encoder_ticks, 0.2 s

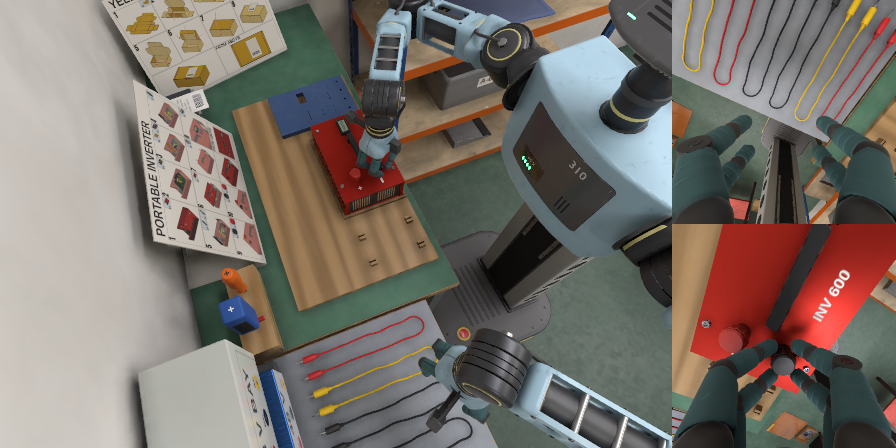R joints 54 74 -53 137 -95 99 32, 338 -247 105, 0 0 -100, -88 -47 0, 12, tips 19 -14 131, 19 15 131, -19 15 131, -19 -15 131. L joints 110 63 -99 116 -78 94 -12, 419 242 183, 0 0 -100, 43 -90 0, 66, tips 18 41 131, 19 -41 131, -19 -41 131, -19 41 131. Torso joints 680. Base. Camera 578 235 896, -10 -43 -90, -93 36 -6
2657,2886,1450,3605,968,3169,2410,12,19,-14,131,19,15,131,-19,15,131,-19,-15,131,3300,2764,924,3368,1162,3119,1913,66,18,41,131,19,-41,131,-19,-41,131,-19,41,131,680,0,0,2048

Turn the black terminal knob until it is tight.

2659,2890,1449,3607,971,3164,1984,12,20,-14,131,19,15,131,-19,15,131,-19,-15,131,3300,2764,924,3369,1163,3118,1913,66,18,42,131,19,-41,131,-19,-41,131,-19,41,131,680,0,0,2048
